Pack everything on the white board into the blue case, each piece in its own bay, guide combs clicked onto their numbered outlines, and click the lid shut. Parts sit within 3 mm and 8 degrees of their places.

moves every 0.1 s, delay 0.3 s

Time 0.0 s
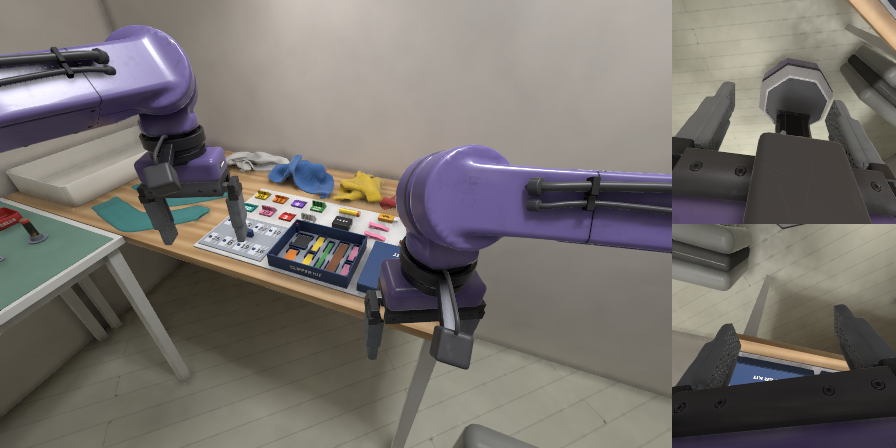C536 R526586304500600500400500492094e604529274 L453570337500600500600500508094e412522265

hold
B500500503
B501500510
B501500520
L499500500 B502500531
B502500541
R499500500 L498500499 B503500549
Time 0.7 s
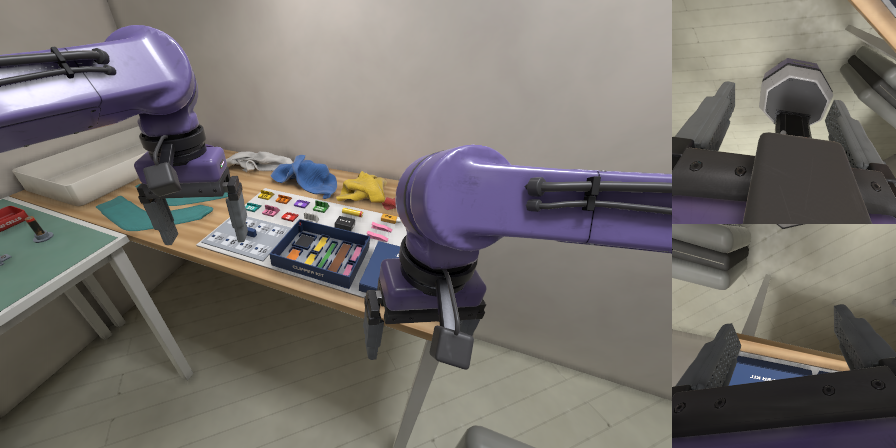C536 R526586304500600500400500492094e604529273 L453570337500600500600500508094e412522265

R499500500 B503500557
B504500564
B504500571
R499500500 L499500500 B505500575
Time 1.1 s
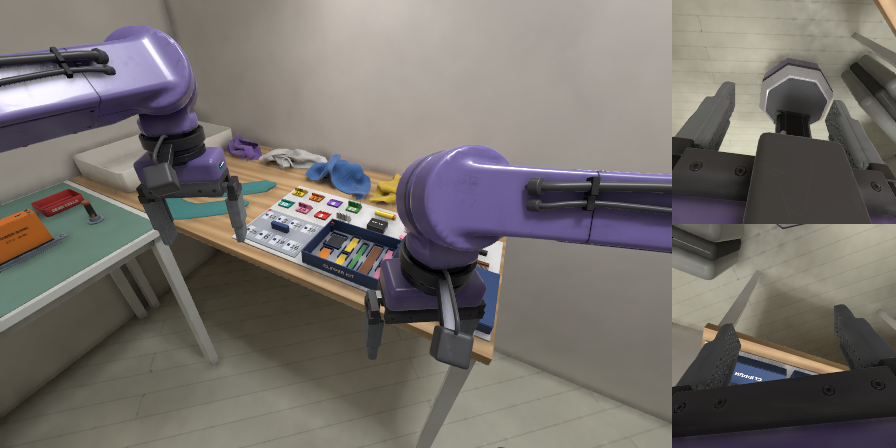C536 R526587304500600500400500492094e605529271 L453570337500600500600500508094e413522266

B505500579
B505500581
B505500583
B505500583
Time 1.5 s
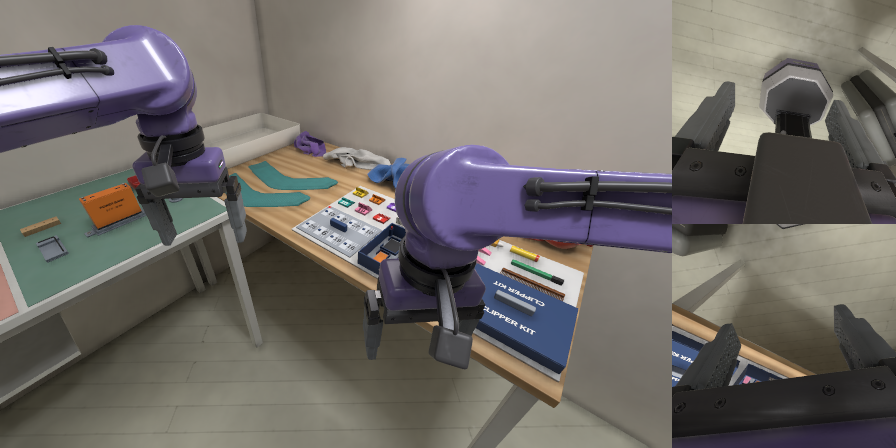C536 R526587304500600500400500492094e606528271 L453570337500600500600500508094e413522267

B505500582
B505500579
B505500575
B504500570
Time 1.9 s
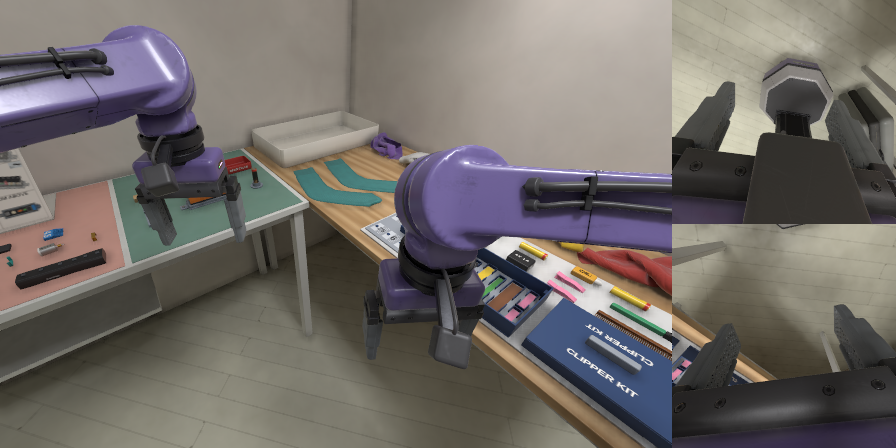C536 R526587304500600500400500492094e606528271 L453570337500600500600500508094e413522267

B504500563
B503500556
B503500547
L501500500 B503500539
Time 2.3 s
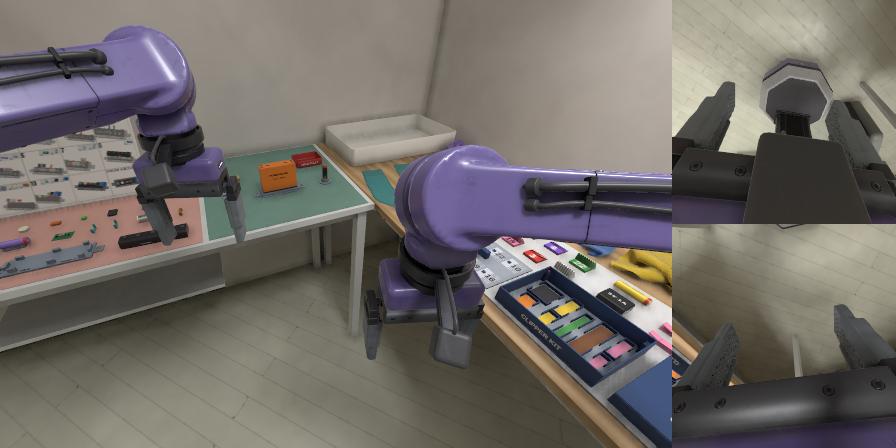C536 R526587304500600500400500492094e605528271 L453570337500600500600500508094e413522266

B502500529
R501500500 B501500519
L501499500 B501500508
L502499500 B502500498
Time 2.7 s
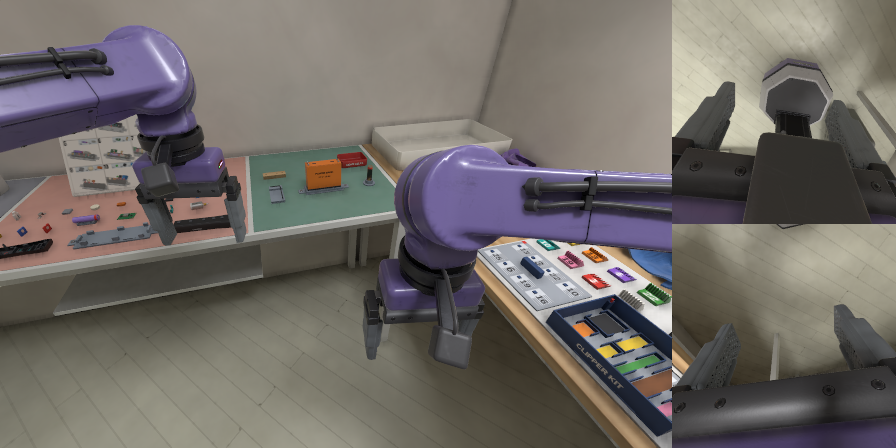C536 R526587304500600500400500492094e605528273 L453570337500600500600500508094e412522265

R501500500 B505500490
B509500481
B513500472
R501500501 L501501501 B517499464
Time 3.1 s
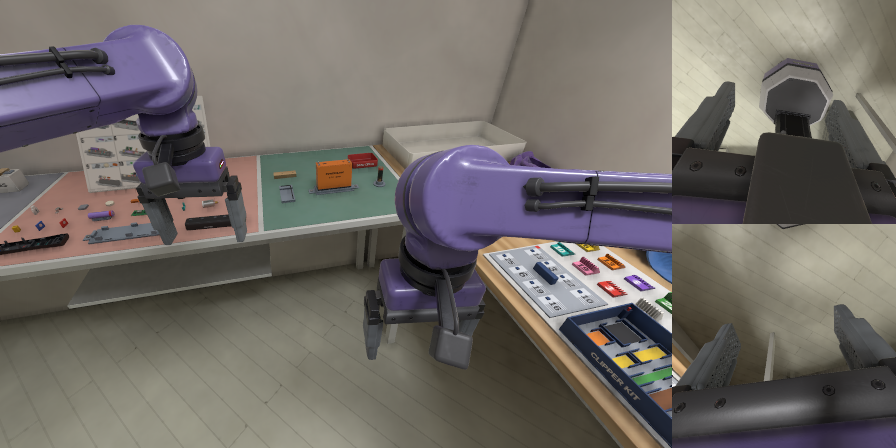C536 R526587304500600500400500492094e604528274 L453570337500600500600500508094e412522264

B521499456
L502500501 B525499450
B528499444
B531498437
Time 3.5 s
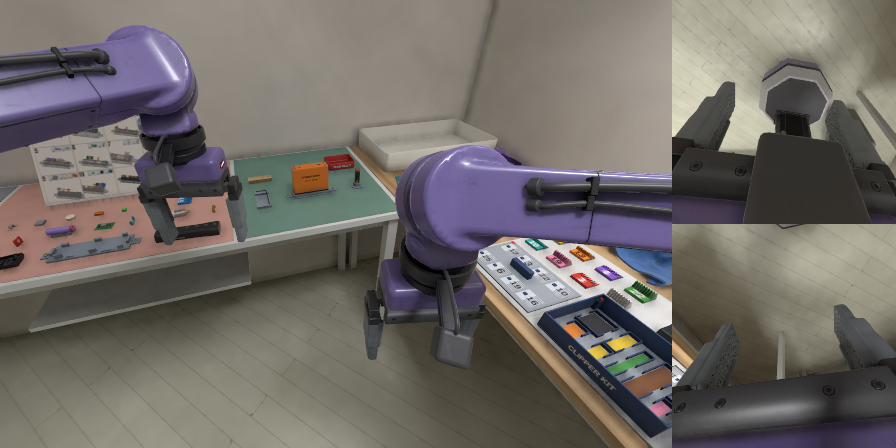C536 R526586304500600500400500492094e604529275 L453570337500600500600500508094e411522262

R501500500 B534498431
B536498427
B538497424
L501500500 B539497419
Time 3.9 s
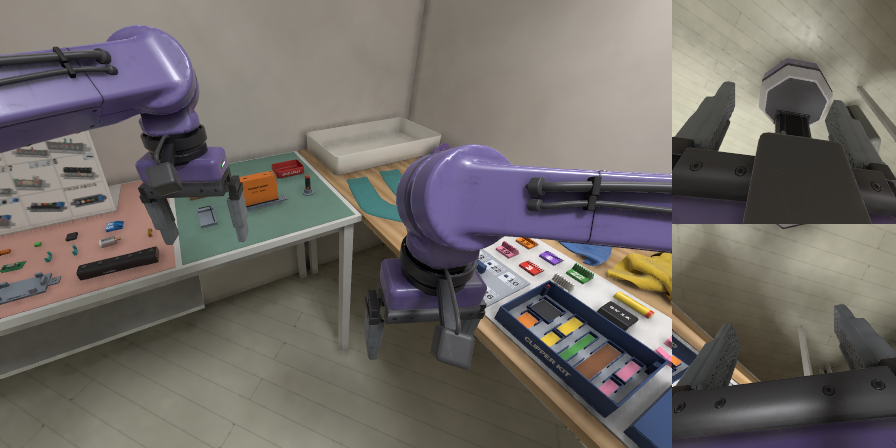C536 R526586304500600500400500492094e603529275 L453570338500600500600500508094e411522260

B540497418
B541497417
B541497416
R501500500 B541497416
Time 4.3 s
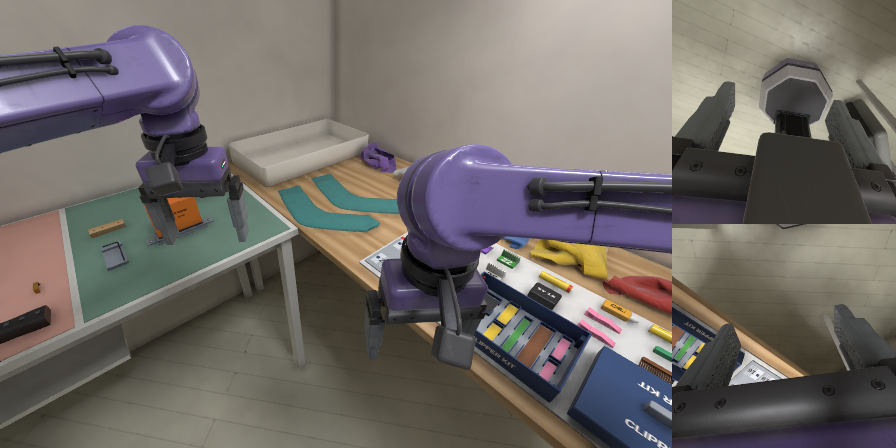C536 R526586304500600500400500492094e603529274 L454570337500600500600500508094e411522260

B540497417
B539497419
B538497423
B536497427
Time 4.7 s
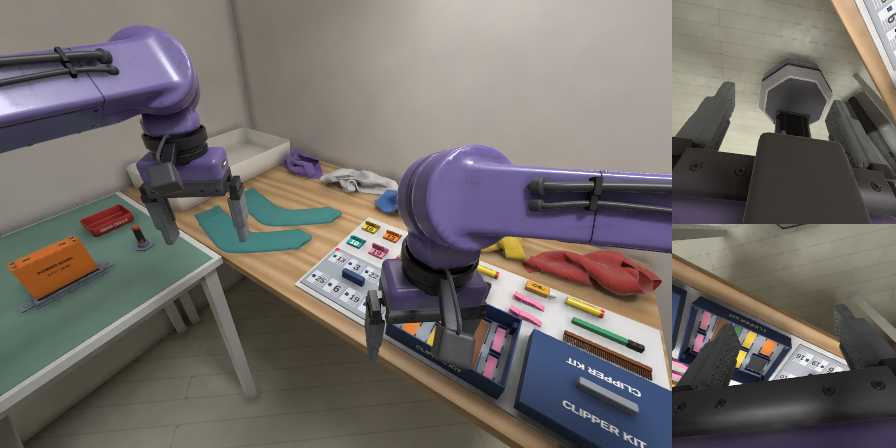C536 R526586304500600500400500492094e603529274 L454570337500600500600500508094e411522260

B533497432
B530497438
B528498445
B525498453
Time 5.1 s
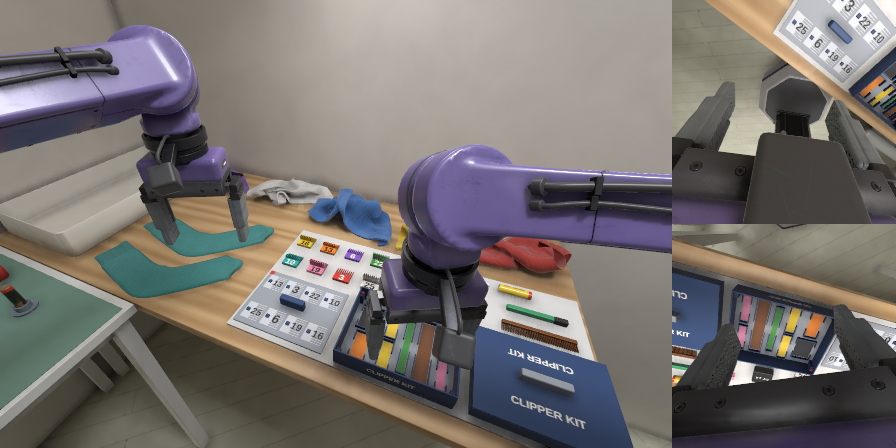C537 R526586304500600500400500492094e603529274 L454570337500600500600500508094e411522260

R499500500 L499500499 B521498459
B517499465
L499499498 B513499473
B509499481
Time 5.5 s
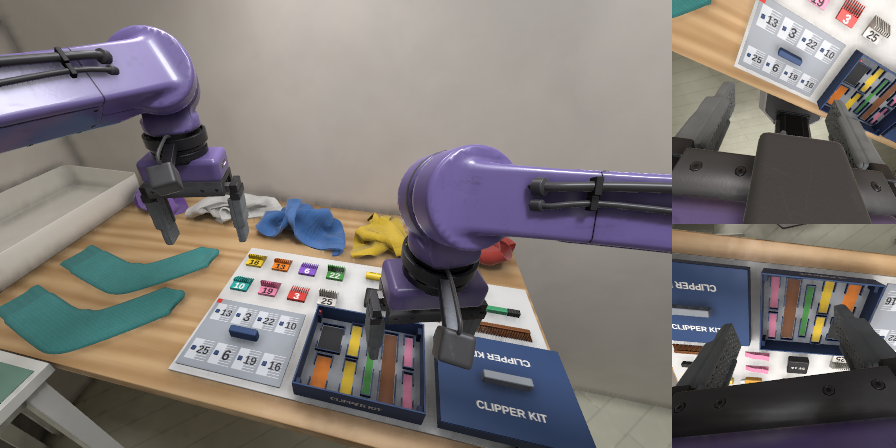C537 R526586304500600500400500492094e604529274 L454570337500600500600500508094e412522262

R499500499 B504499489
L498499499
hold
R499499499
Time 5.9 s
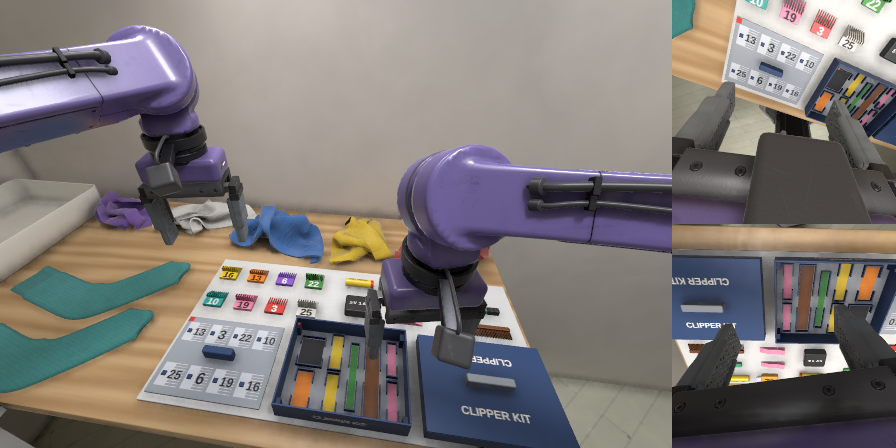C536 R526587304500600500400500492094e604529273 L453570337500600500600500508094e412522264

hold
hold
hold
hold
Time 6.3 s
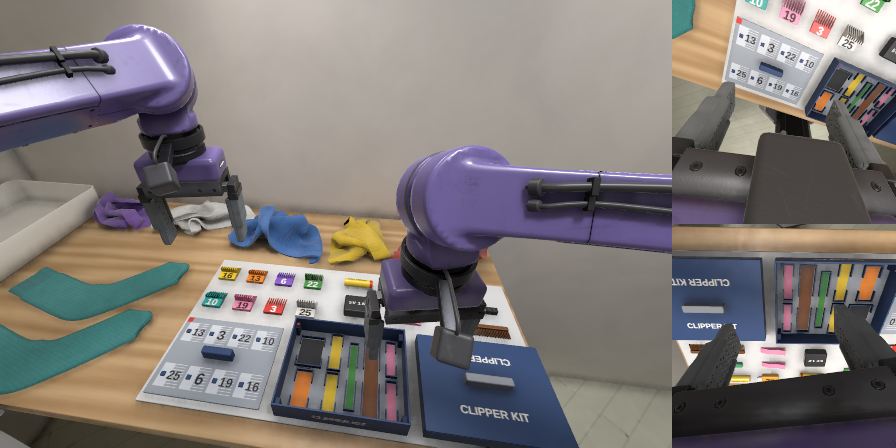C536 R526586304500600500400500492094e604529274 L453570337500600500600500508094e412522265

R502500505500496500466 L500500499500503500466 B500500500
R504500515500491500500 L499501497500509500500
R510501536500478500500 L498507494500522500500
R515502556500465500500e501523528 L496516490500535500500
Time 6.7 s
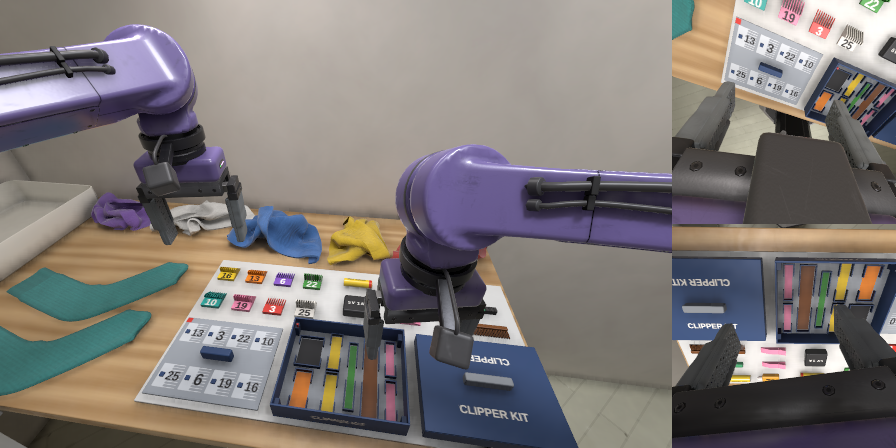C536 R526586304500600500400500492094e604528274 L453570337500600500600500508094e412522264

R520506574500454500500e499532536 L495530487500548500500e468523504
R522511584500448500500e496537540 L495543485500555500500e463532507
R524519588501445500500e491540541 L495552483500559500500e462538508
R524526589501444500500e487542540 L495555483500560500500e465540508
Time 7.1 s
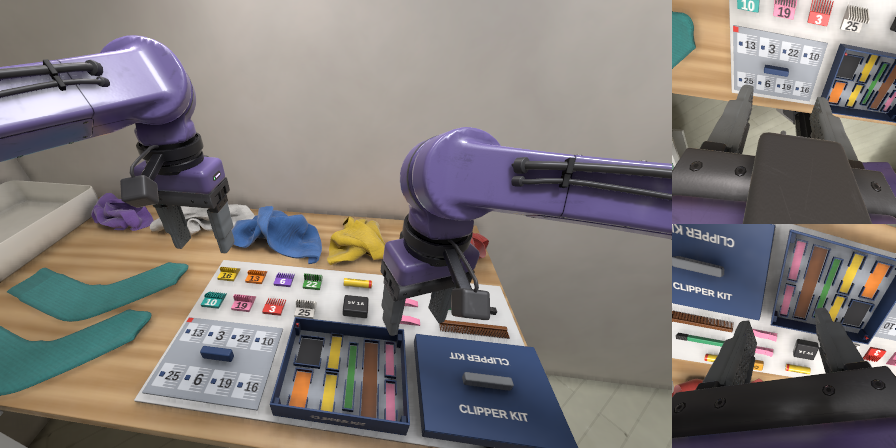C536 R529587317500600500407500464060e604532279 L452573335500600500598500480060e408524265

R524534585501446500500e483544538 L494556482500560500500e468541507
R522541578501451500500e481544535 L495556483500560500500e472542506
R517549558501463500500e486542526 L495555483500556500500e476540504
R511553538502476500500e493536517 L496550485500551500500e480536503
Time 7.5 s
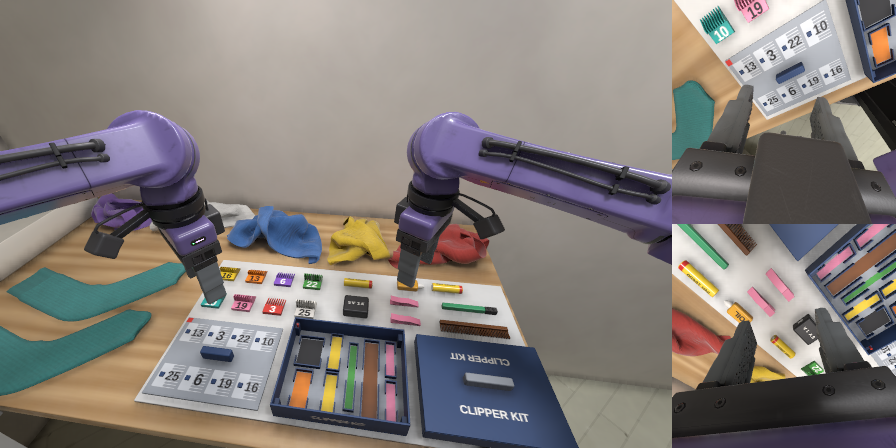C536 R536593346499600499446499416060e602545292 L451590329500600500563500422060e396535266

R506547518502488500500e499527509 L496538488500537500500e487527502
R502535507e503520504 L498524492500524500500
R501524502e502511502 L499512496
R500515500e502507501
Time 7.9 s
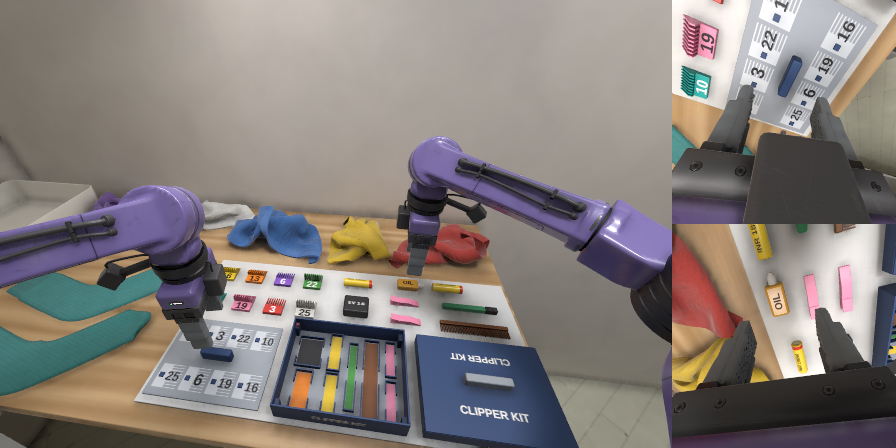C537 R542609365500600499485499401060e596559302 L449608324500600500504500400060e387549268

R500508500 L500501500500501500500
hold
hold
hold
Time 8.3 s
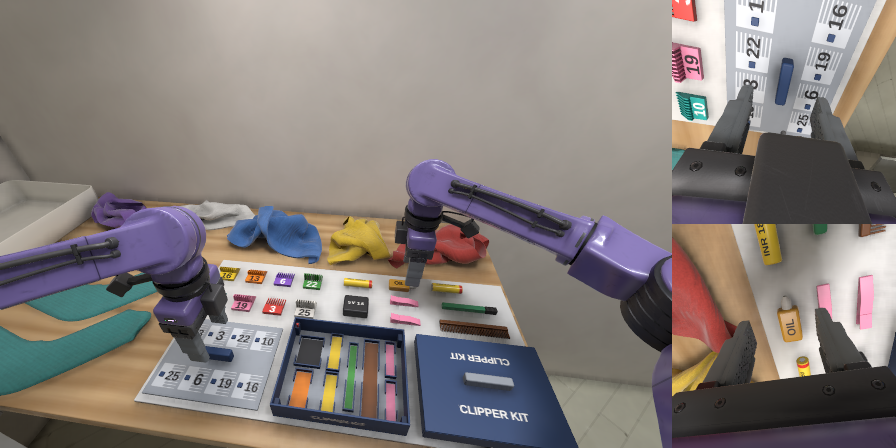C536 R542617366500600500487500401060e597564303 L449613322500600500489500401060e385554268

R497501500500499500477
R493503499
R485508499
R480513498500499499500
R480514498
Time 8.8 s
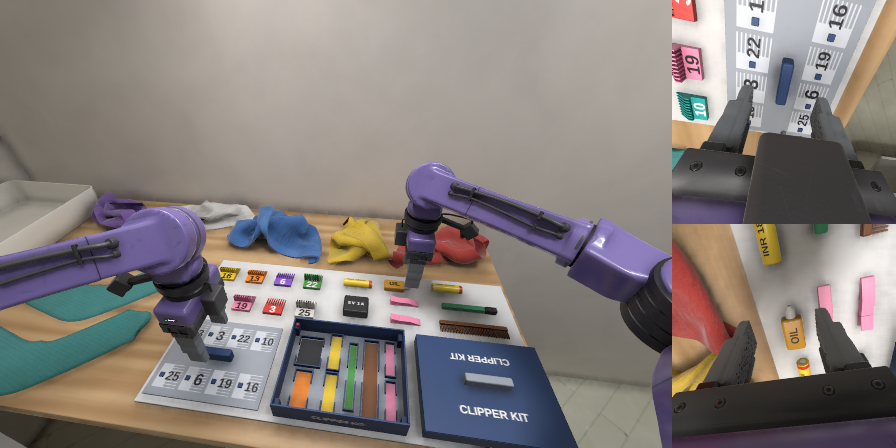C536 R542618366500600500487500401055e597565303 L449613323500600500488500401060e385554268

R485512499
R492510500
R497510500
R499510500
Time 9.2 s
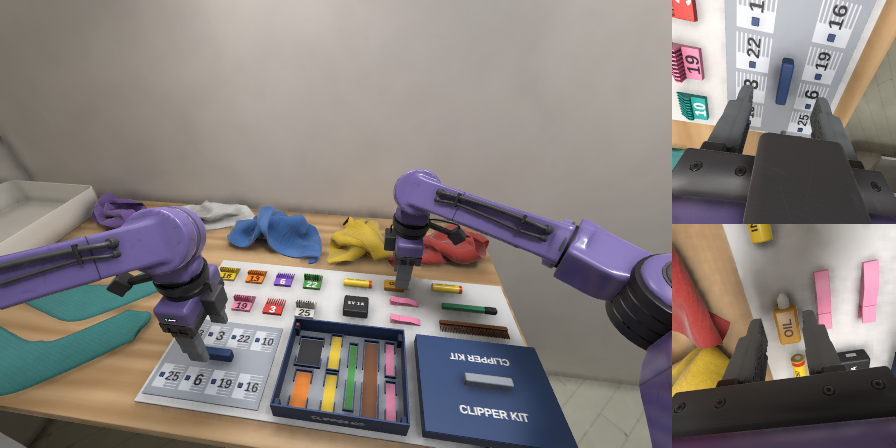C536 R536622366500600500488500401037e594565305 L449613323500600500489500401060e385554268

R500510500
R500507500
hold
hold
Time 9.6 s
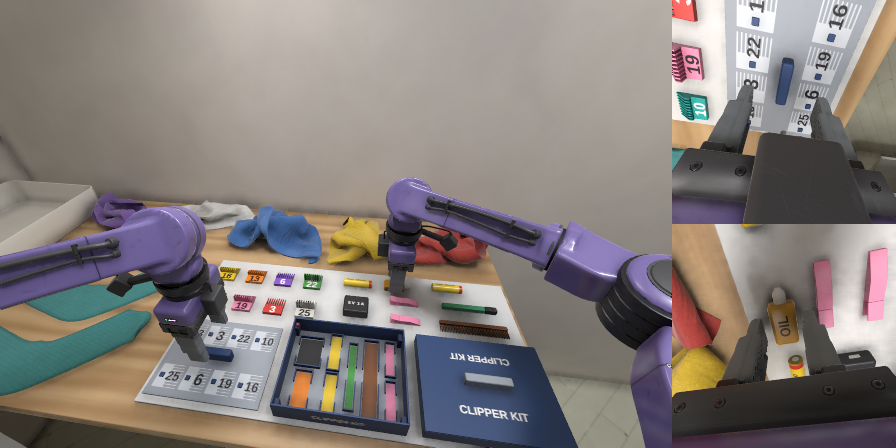C536 R534625366500600500488500401037e592567306 L449613323500600500489500401060e385554268

hold
R500500500500500500485
hold
hold
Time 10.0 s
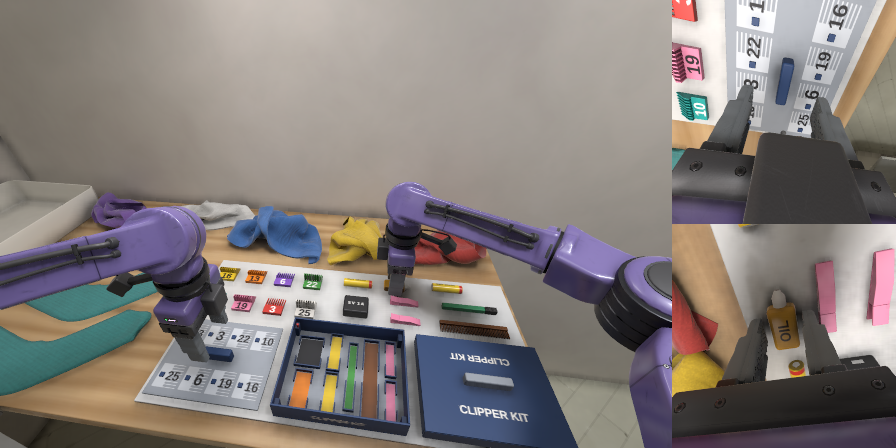C536 R534627366500600500488500401037e592567306 L449613323500600500489500401060e385554268

hold
R500499499500500500496
R500495499e501502500
R500490500
R500482500
R500475499500499500500
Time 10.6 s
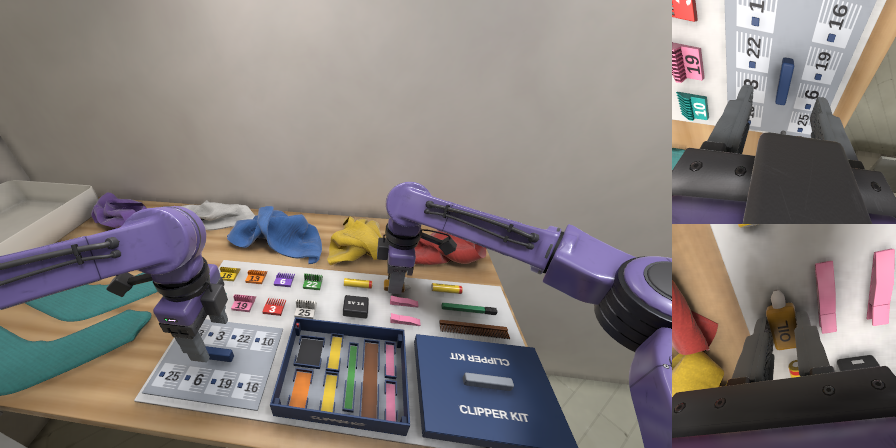C536 R534627366500600500488500401025e592567306 L449613323500600500489500401060e385554268

R497469496500497500500
R492469489500492500500
R479477475499481500500e500490497
R466487459499468500500e500497499
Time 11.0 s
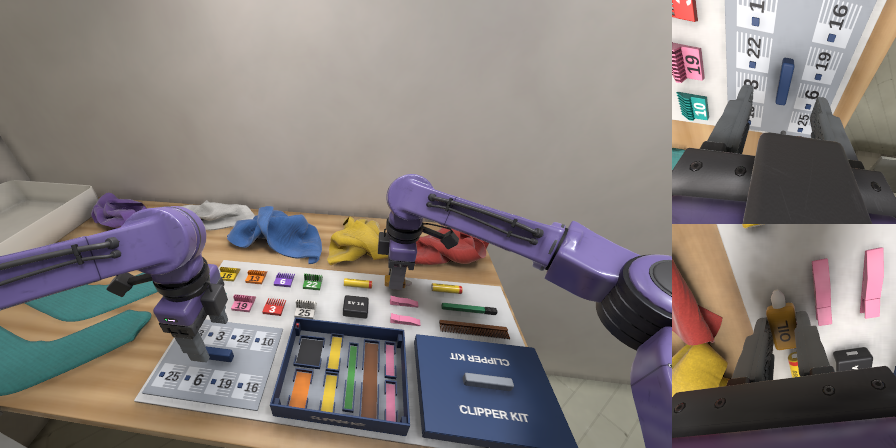C536 R534622366500600500489500401025e592566305 L449613323500600500489500401060e385554268

R454495445499457500500e497503502
R448499437500451500500
R445500433500448500500
R444501432499447500500e480504509
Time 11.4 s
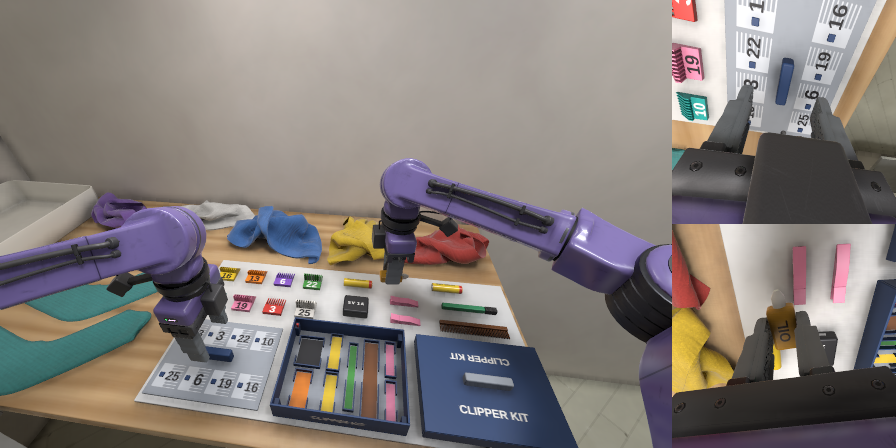C536 R528613359500600500508500400025e592562305 L449613323500600500489500401060e385554268

R444502431499446500500e474506511
R444503432499447500500e466510513
R447503435499450501500
R452503441499455501500
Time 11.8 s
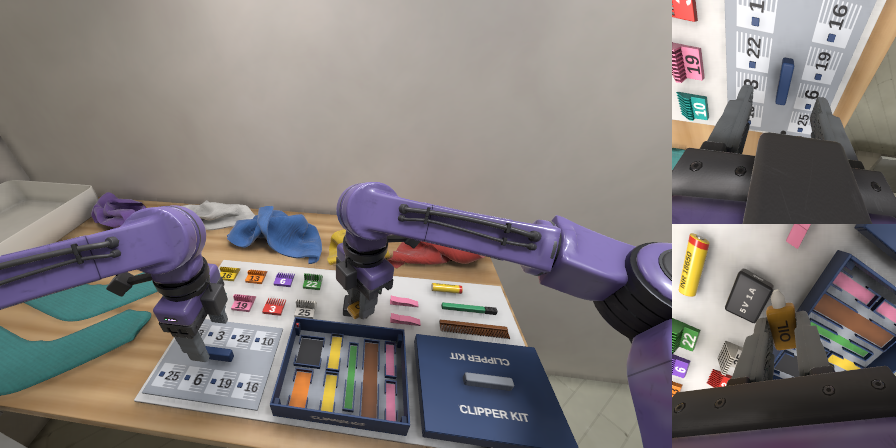C536 R511613337501600501562500421025e589562306 L449613323500600500489500401060e385554268

R465502457499466501500
R478502472500478501500
R489501487
R496501495500496500500
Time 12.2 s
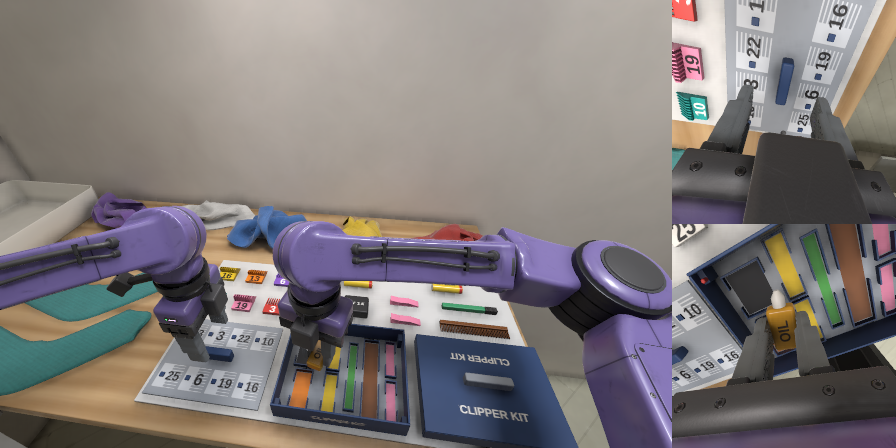C536 R493614314501600500595499470025e576565310 L449613323500600500489500401060e385554268

hold
R500500500
hold
hold
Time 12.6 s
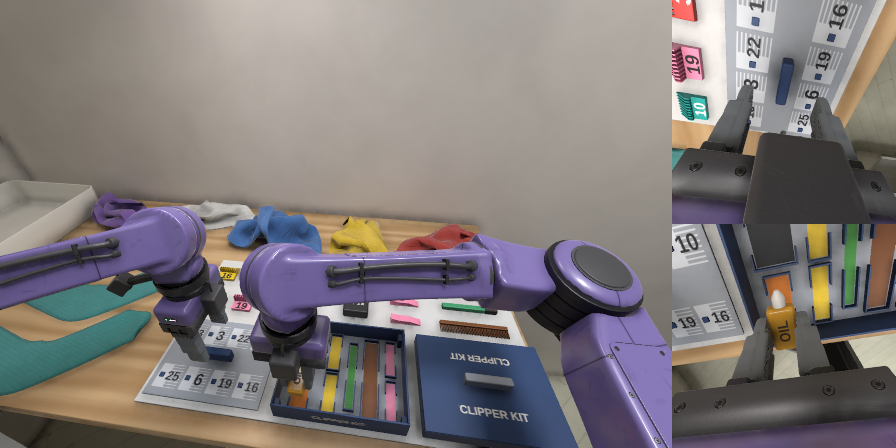C536 R487615307500600500599500489025e571566311 L449613323500600500489500401060e385554268

R499509500504500500500e499506501
R499518501507500500500e498511502
R499523500507500499500e496512502
R499522500505500499500e498511502
R500516500503500500500e498509501
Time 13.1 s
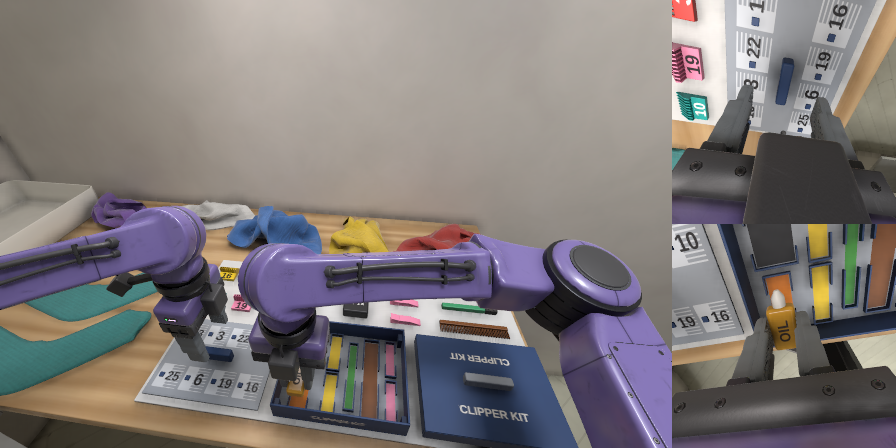C536 R487615307500600500599500489025e571566311 L449613323500600500489500401060e385554268

R500510500e500508501
R500507499
R500505498499500500500
R500506498495500500500
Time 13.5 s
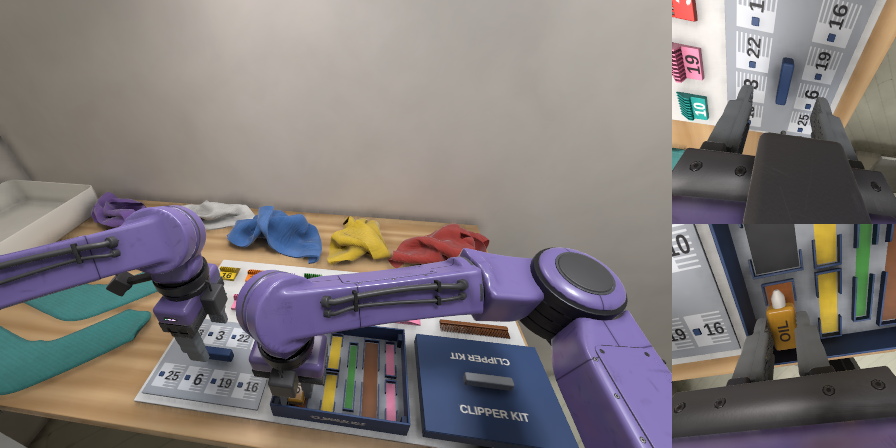C536 R487622307501600508599500489025e570570312 L449613323500600500489500401060e385553268

R500505500492500501500
R500504500492500501500
hold
hold
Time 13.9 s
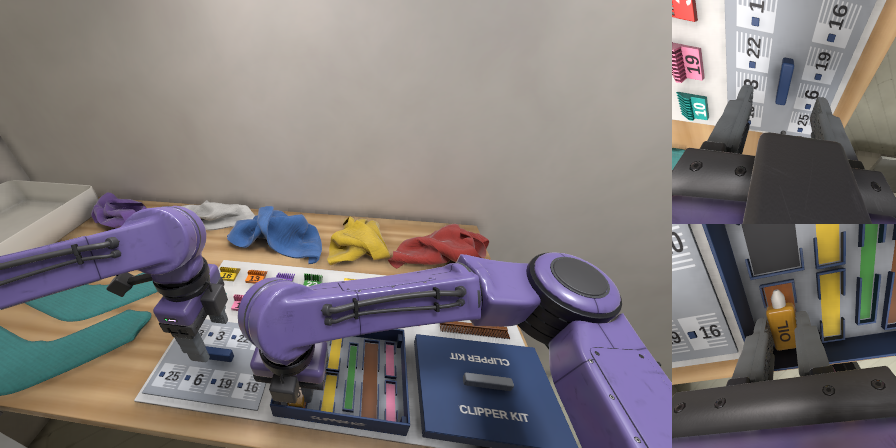C536 R487624307501600508599500489025e570572312 L449613323500600500489500401060e385554268

R500500500
hold
hold
R500500500500500500510
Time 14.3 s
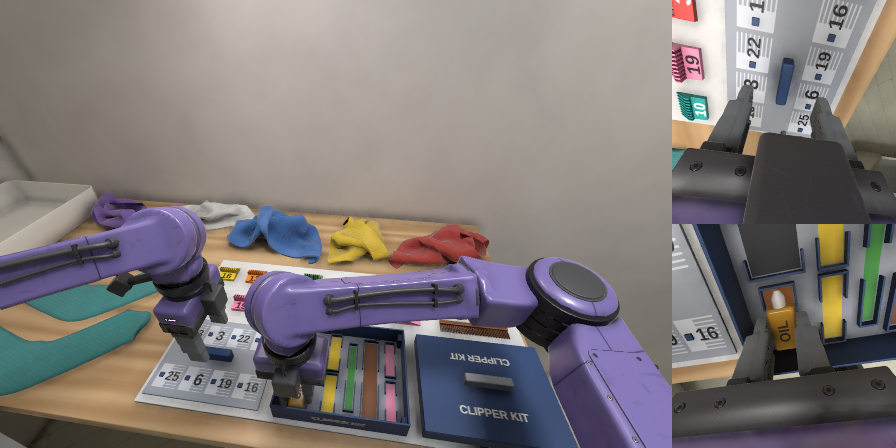C536 R487626307500600500599500489025e571574312 L449613323500600500489500401060e385554268

R500500500500500500507
hold
hold
R500497500
R500492500
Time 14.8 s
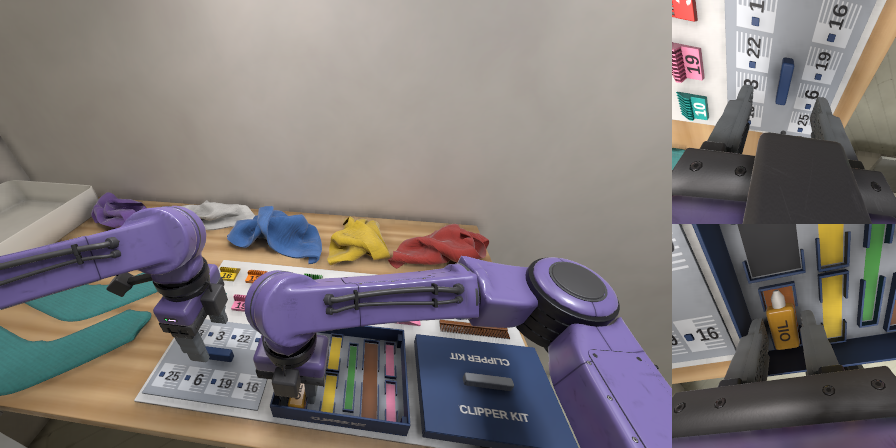C536 R487626307500600500599500489032e571574312 L449613323500600500489500401060e385554268

R500485500
R500476500
R502471501500502500500e501484498
R505471503500505500500e504482497
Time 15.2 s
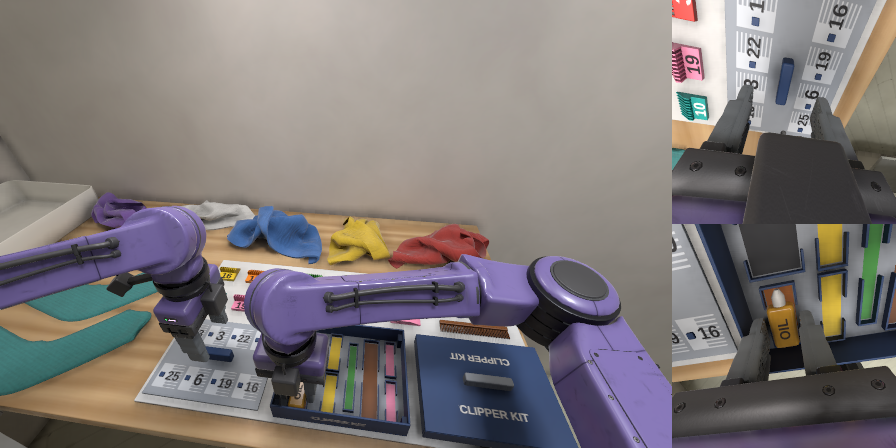C536 R487624307500600500599500489032e571573312 L449613323500600500489500401060e385554268

R514478509500513500500e512485496
R526486519500524500500
R540494529500536500500
R551498537500546500500e546490486
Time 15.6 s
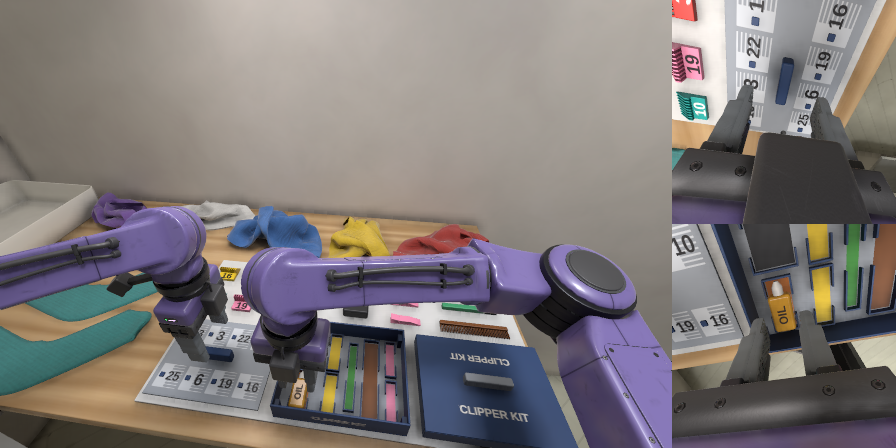C536 R488615308500600500599500486032e571568311 L449613323500600500489500401060e385554268

R558500542500552500500e549491482
R561501543500555500500e547493480
R561503544500556499500e543494479
R561505544500556499500e537496480
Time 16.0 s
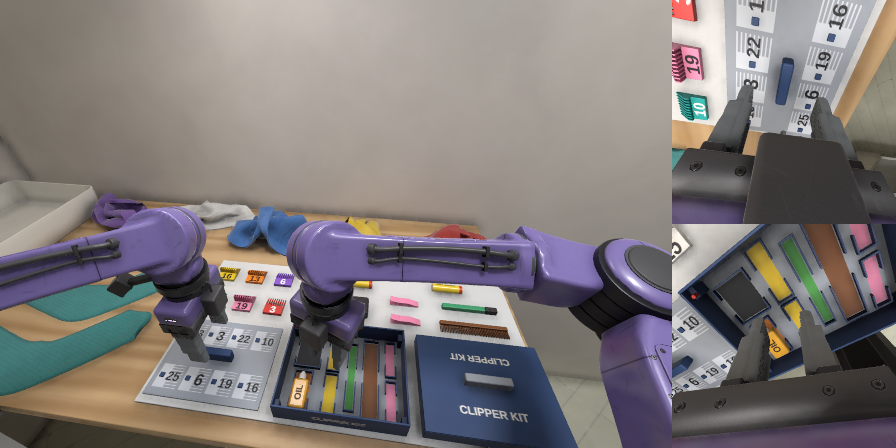C536 R501613318500600500584500446032e582563308 L449613323500600500488500401060e385554268

R558507542500553499500e530498482
R553507538500548500500e525499484
R542507530500538500500e518501488
R528505520500526500500
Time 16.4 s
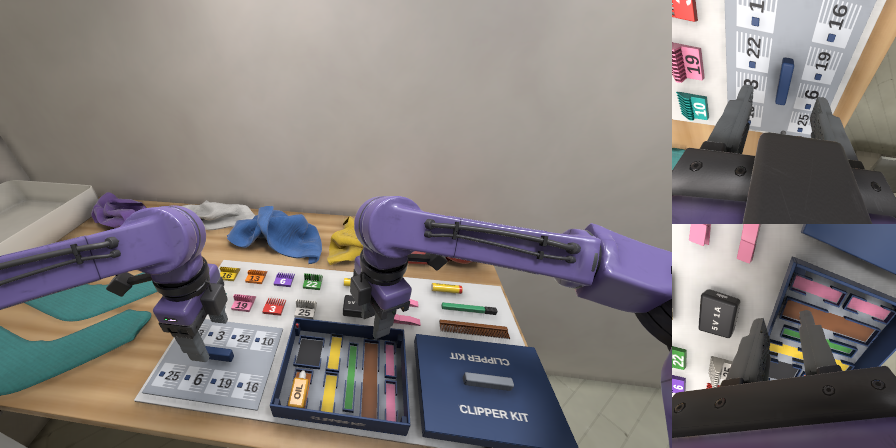C536 R521614333500600500533500406032e598561302 L449613323500600500489500401060e385554268

R515503511500514499500
hold
hold
hold
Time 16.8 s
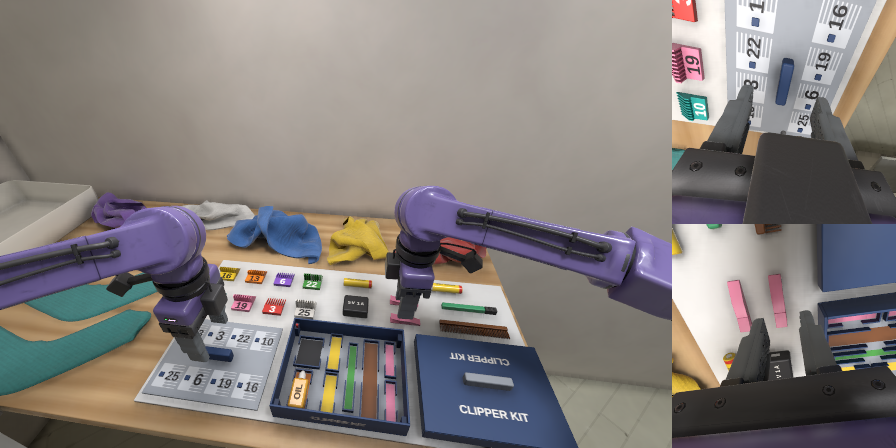C536 R535616343499600500491499400032e605561297 L449613323500600500489500401060e385554268

R501509500500500500493
R501517500500501500500
R501525499
R500525500
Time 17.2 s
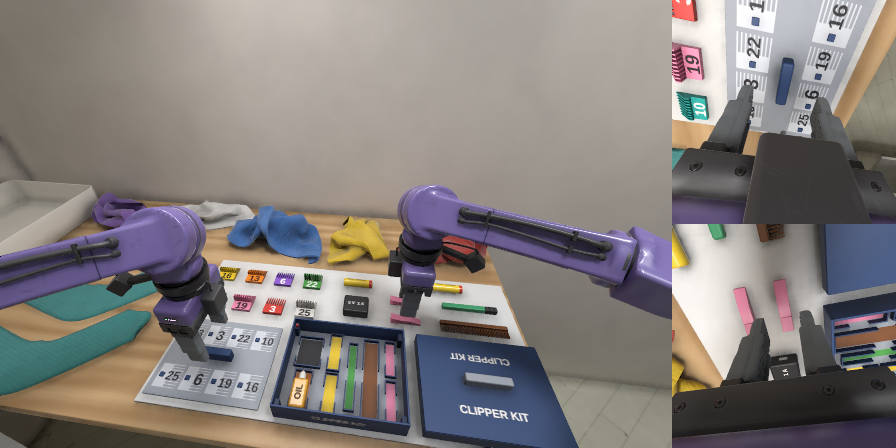C536 R536616344500600500488500401030e605561297 L449613323500600500489500401060e385554268

R500522500
R500516500
hold
hold
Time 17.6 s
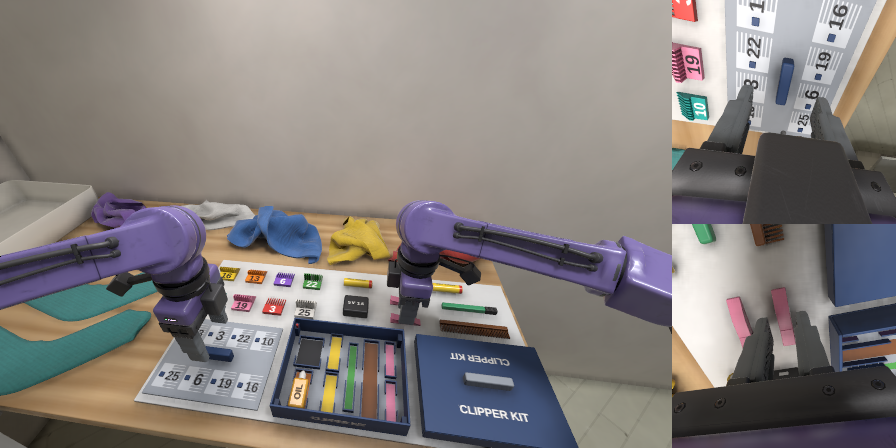C536 R536624344500600499487499401025e606563297 L449613323500600500489500401060e385554268

R500501500
hold
hold
R500500500501500500485
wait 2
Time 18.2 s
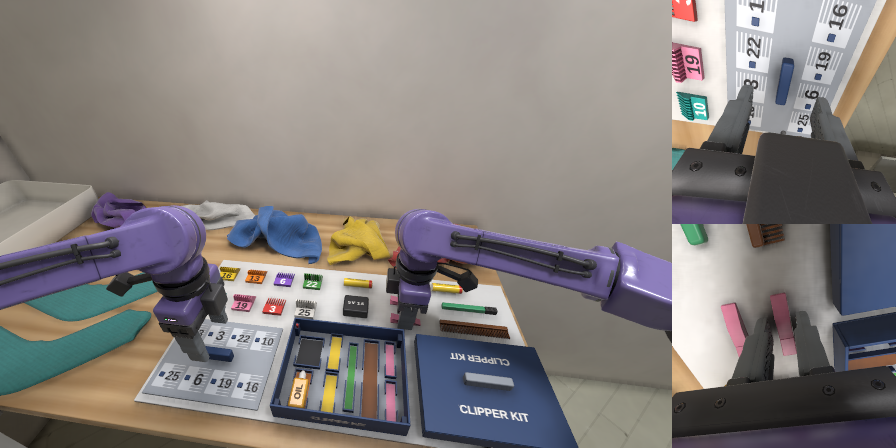C536 R536627344500600500487500401025e606565298 L449613323500600500489500401060e385554268

hold
hold
hold
R500496500e501502500
